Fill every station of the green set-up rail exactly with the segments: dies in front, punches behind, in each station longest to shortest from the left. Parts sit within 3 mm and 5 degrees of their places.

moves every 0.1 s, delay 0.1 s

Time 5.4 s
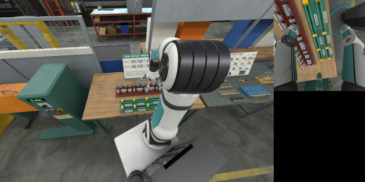C552 R528639377500600500412500453158t500410647i585472647m553573647r447573647l415472647e525529287

hold
B499500495
B498500483
R501500499 B496501467
B494501452
R501499499 B492501440
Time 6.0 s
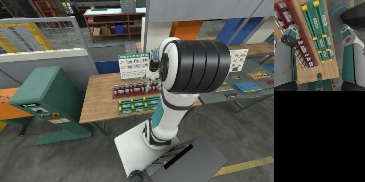C552 R528639377500600500412500453158t500410647i585472647m553573647r447573647l415472647e524529287

B492501434
B492501432
B492501435
B492501443
B494501455
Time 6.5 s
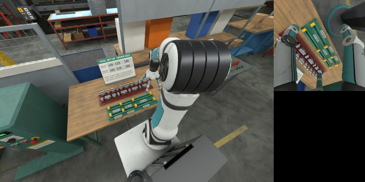C552 R528639377500600500412500453158t500410647i585472647m553573647r447573647l415472647e525529287

B496501469
B498501486
hold
hold
hold
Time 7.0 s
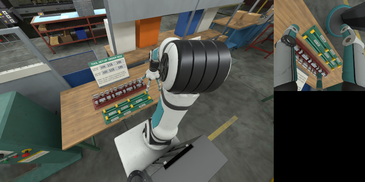C552 R528639377500600500412500453158t500410647i585472647m553573647r447573647l415472647e525529287

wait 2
Ri504499498l496499498
Ri512496494l488496494
Ri513496493l487496493
Ri517495490l483495490
Ri513496491l487496491
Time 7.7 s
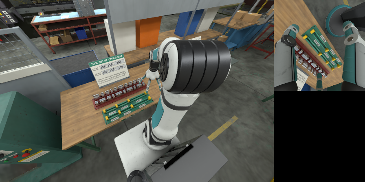C552 R528639377500600500412500453158t500410647i595469642m553573647r447573647l405469642e525529287

Ri512496491l488496491
Ri508497493l492497493
hold
Rt500501500m499499500r501499500
R500502504t500505500m497496500r503496500
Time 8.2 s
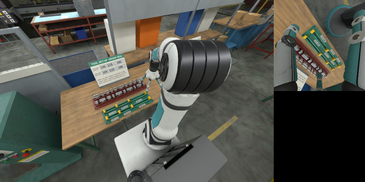C552 R528639377500600500412500453158t500410647i611464630m553573647r447573647l389464630e525529287

R499505509t500508500i501500499m495494500r505494500l499500499
R498509515t500510500m494492500r505492500
R498511519t500510500m494492500r506492500
R498513521t500508500m494492500r506492500
R498513522t500506500m494492500r506492500
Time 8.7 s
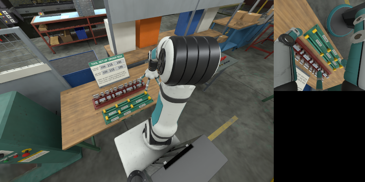C552 R527643383500600500412500452140t500422647i613464629m546563647r454563647l387464629e525530295

R497514522t500505500m494491500r506491500
R497514522t500506500m494491500r506491500
R497514522t500507500m494491500r506491500
R498514521t500508500m494491500r507491500
R498514521t500508500m493491500r507491500
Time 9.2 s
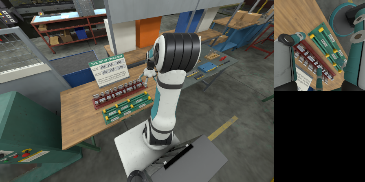C552 R526651396500600500412500453112t500432647i613464629m536550647r463550647l387464629e525534309

R497514521t500508500m493491500r507491500
R497515521t500508500m493491500r507491500
R497515520t500508500m493490500r507491500
R498515520t500509500m493490500r507490500
R498516520t500510500m493490500r507490500
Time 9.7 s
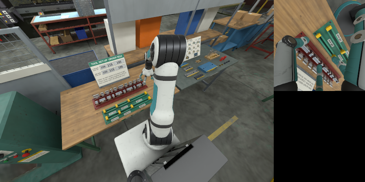C552 R524659406500600500412500452084t500444647i613464629m528538647r473538647l387464629e524541323

R498516519t500510500m493491500r507490500
R498516519t500510499m493491499r507491499
R497517519t500511499m495493499r505493499
R497517519t500511500m497495500r503495500
R498517518t500511500m497496500r503496500
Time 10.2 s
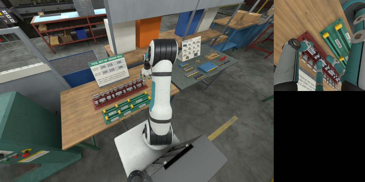C552 R523669419500600500412500452048t500461646i613464629m516523647r484523647l387464629e524549335

R498518518t500511500m498497500r502497500
R497519517t500503499i500500501m498497499r502497499l500500501
R497519517t500511494i497501503m492489494r508489494l503501503
R498519516501501500500t500502500i499500500m500499500r500499500l501500500
R498520515t500502499m499499499r501498499
